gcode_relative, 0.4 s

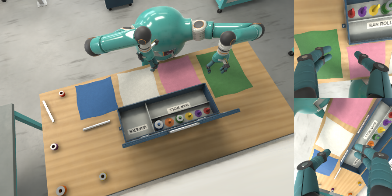R 380 -134 336, -5 8 -100, 76 65 1, 61, tips 0 -41 146, 12 37 147, -12 37 147. L 400 268 214, 19 1 -98, 0 -100 -1, 58, tips 0 38 145, 12 -37 147, -12 -37 147. Base. Camera 931 -187 1180, -39 3 -92, 12 99 -2

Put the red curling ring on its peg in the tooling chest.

T1 G91 G1 X18.5 Y-35.9 Z-11.6 A1.0 B1.6 C-15.7 S54.9
T1 M100 (thumb) 0.0 3.2 -0.5
T1 M100 (index) 0.0 1.9 0.1
T1 M100 (middle) 0.0 1.9 0.1
T2 G91 G1 X0.0 Y0.0 Z0.0 A0.0 B0.0 C0.0 S57.3
